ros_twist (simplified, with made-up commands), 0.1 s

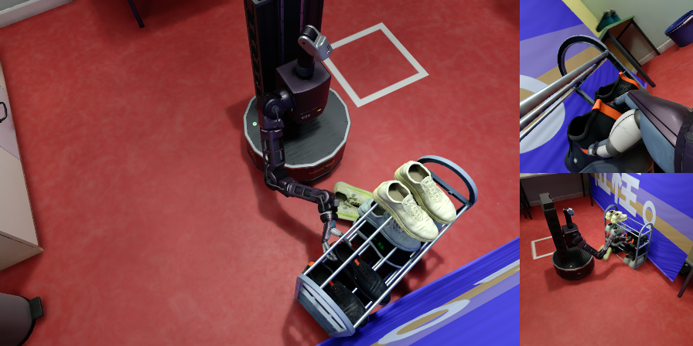R 667 -196 440, 97 23 -5, 23 -97 -3, 59, tips 12 7 105, 17 77 107, 4 78 106, -11 80 102, -24 88 86. Base. Camera 839 -513 1743, -40 14 -90, 45 89 -7

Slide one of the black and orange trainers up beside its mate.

twist: {linear: {x: -0.007, y: -0.003, z: 0.003}, angular: {x: 0.00, y: 0.00, z: 0.00}}
gripper: {position: 0.044}
thumb: {thumb_x: 0.000, thumb_y: 0.000, thumb_z: 0.000}
index: {index_x: 0.000, index_y: 0.000, index_z: 0.000}
middle: {middle_x: 0.000, middle_y: 0.000, middle_z: 0.000}
ring: {ring_x: 0.000, ring_y: 0.000, ring_z: 0.000}
little: {little_x: 0.000, little_y: 0.000, little_z: 0.000}
cmd_vel: {linear: {x: 0.000, y: 0.000}, angular: {z: 0.00}}
